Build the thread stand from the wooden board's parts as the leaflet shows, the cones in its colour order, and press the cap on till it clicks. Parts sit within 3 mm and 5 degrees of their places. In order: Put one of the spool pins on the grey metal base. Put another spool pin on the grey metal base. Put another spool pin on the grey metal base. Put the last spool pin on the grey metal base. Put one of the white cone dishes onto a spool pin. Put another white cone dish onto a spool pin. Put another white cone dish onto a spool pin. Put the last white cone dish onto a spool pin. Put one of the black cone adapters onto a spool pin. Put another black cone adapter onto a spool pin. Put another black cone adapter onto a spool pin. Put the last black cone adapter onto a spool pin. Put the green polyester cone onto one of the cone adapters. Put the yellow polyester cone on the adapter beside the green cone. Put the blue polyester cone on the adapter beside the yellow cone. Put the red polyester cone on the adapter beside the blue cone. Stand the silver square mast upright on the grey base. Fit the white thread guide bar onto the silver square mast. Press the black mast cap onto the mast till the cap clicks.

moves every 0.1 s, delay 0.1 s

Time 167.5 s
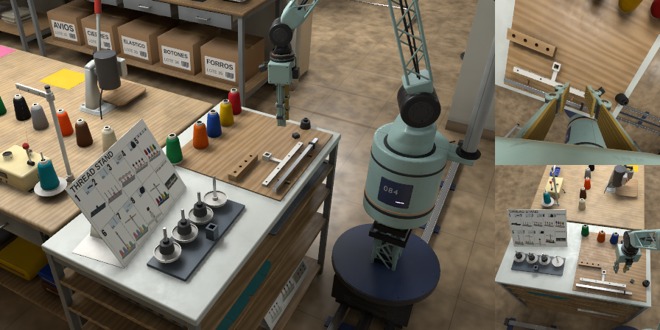C536 R538751683505600496531502595042e605574674

R529505545502506498500
R529505545503507498500
R529505545503507498500
R529505545503506497500
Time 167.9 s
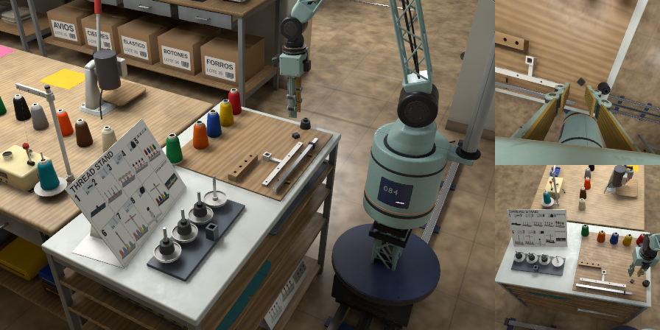C536 R551753703505600494540503592042e611573683

R529506543503506497500
R524514537503505498500
R518521528503504498500
R509521516
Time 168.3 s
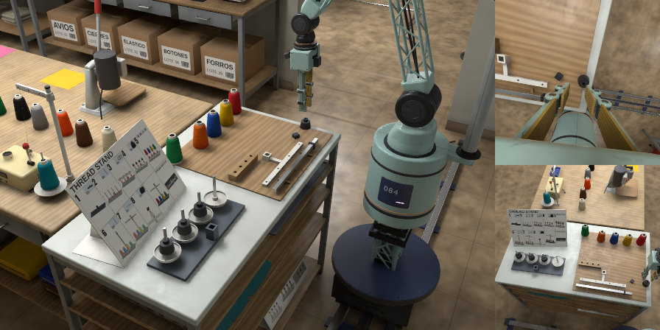C536 R561759719506600493548503588042e610574692

R503516505
R500510500
R499506500502500499500
hold
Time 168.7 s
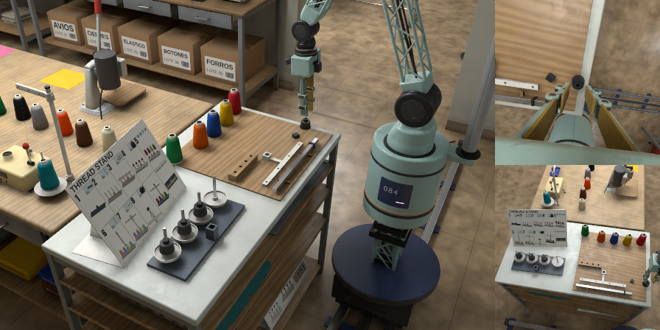C536 R562764720507600495548500588042e606576695

hold
hold
R501509500
R502518500
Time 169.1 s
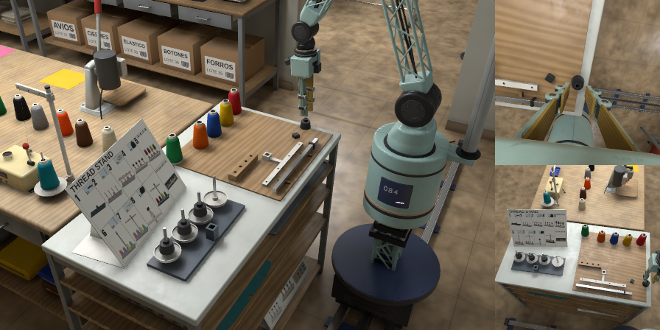C536 R562765720508600496548500588042e604577696

R501520500
R501514500
R499508500
R500504500
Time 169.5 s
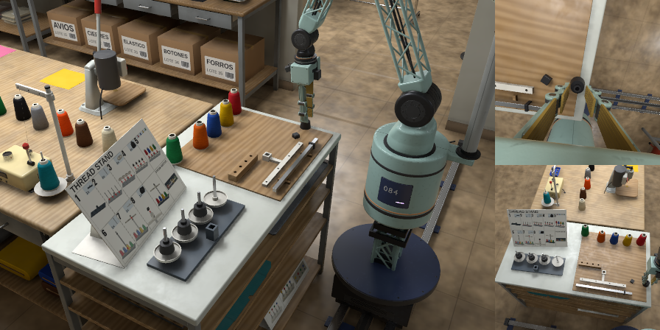C536 R562772720508600496548500588042e598580699

R500502500
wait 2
R500500500500500500460
R500500500500500500460
R500500500500500500460
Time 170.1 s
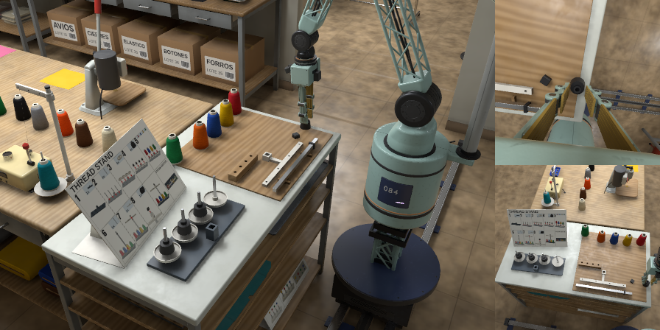C536 R562772720508600496548500588041e597580699

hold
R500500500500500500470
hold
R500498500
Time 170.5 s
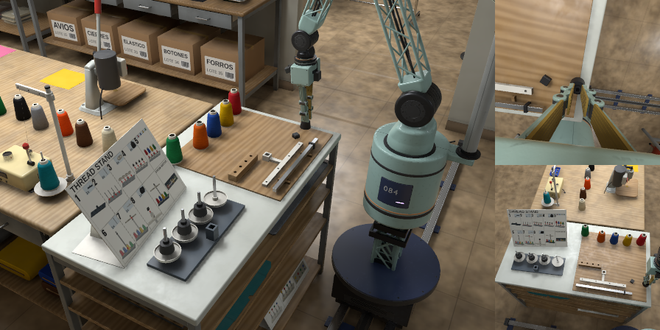C536 R562772720508600496548500588018e598580699

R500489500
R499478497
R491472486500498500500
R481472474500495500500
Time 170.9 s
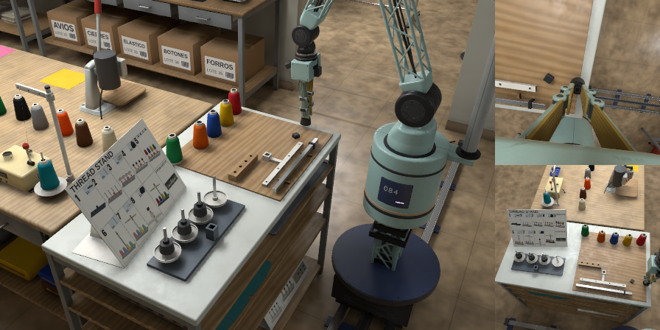C536 R561764718507600497547500588019e605576693

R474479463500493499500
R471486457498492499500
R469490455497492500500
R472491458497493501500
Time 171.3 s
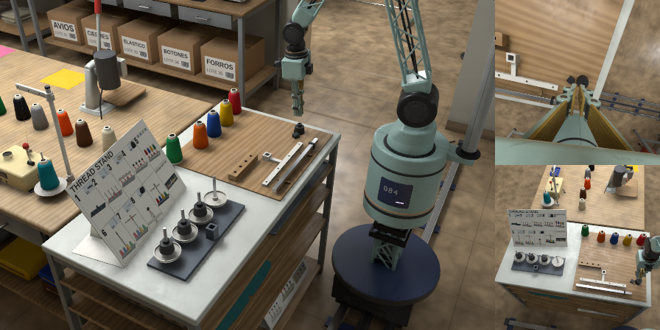C536 R549756700509600500537497593000e605575681

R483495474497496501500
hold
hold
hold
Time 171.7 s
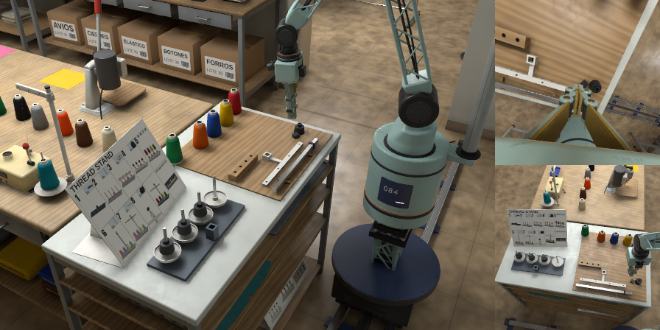C536 R544755694509600499533498594000e603575678

R505501507500499500540
R511501516500498499540
R518500527499496500540
R522502533499494501540
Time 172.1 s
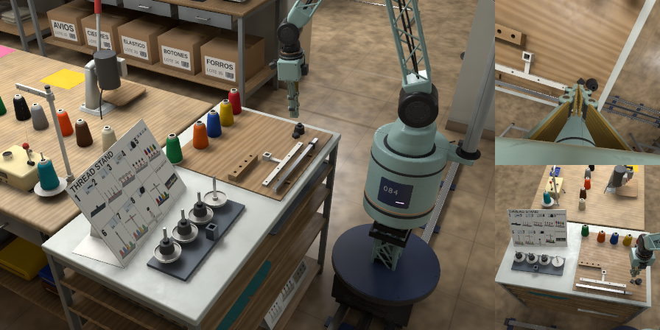C536 R549755701509600498530500595012e606574682

R519511528500495501530
R512520518501496500500
R506519509
R502512502
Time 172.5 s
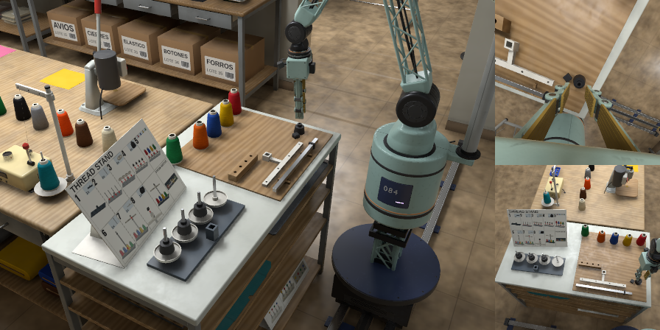C536 R555762710508600496524502597042e604576688

R500507499
R499504499
R500502500
hold
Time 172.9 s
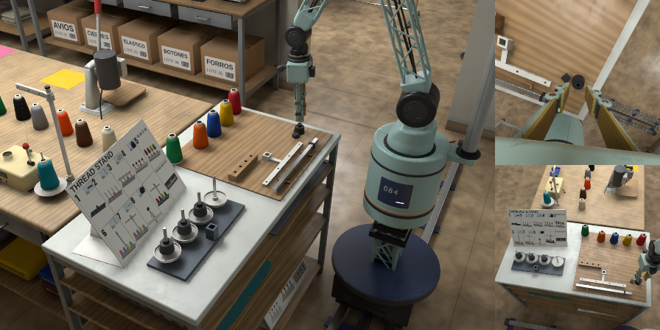C536 R555764710508600498524500597042e601577689

hold
hold
R500509500
R501517501
R500518501
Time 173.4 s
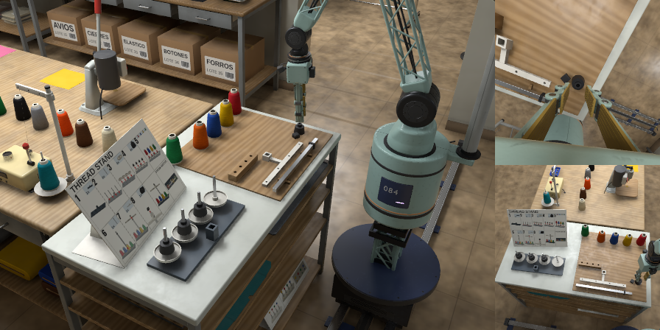C536 R555767710508600498524500597042e598579690

R501513500
R500508500
R500505500
hold
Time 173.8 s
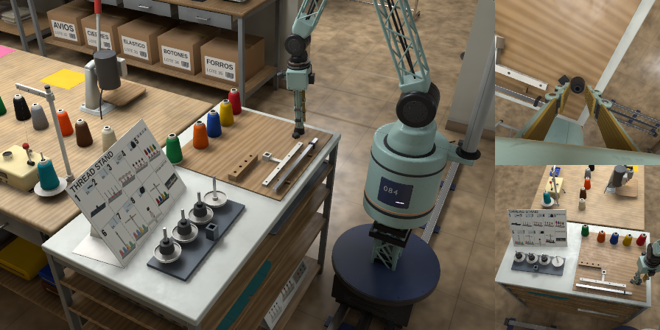C536 R555772710508600498524500597042e593581692

hold
hold
hold
R500500500500500500460
